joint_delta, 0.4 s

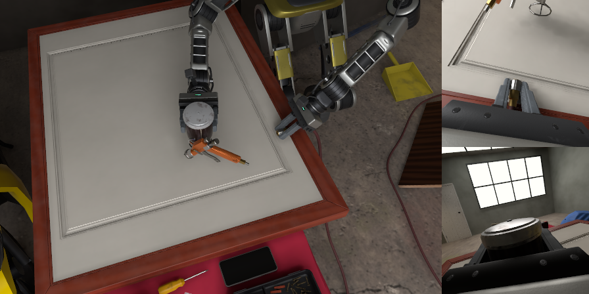R joints -30 36 28 99 -143 -14 -174, 415 -553 191, 95 -26 15, -26 -97 1, 75. L joints 74 -23 -120 44 -48 24 -48, 412 -293 54, 0 -70 -71, -100 0 0, 22. Torso joints 279. Camera 1021 -669 992, -54 16 -83, 30 95 -1

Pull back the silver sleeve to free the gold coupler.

R584476543422463538499490 L497503505502501499494543
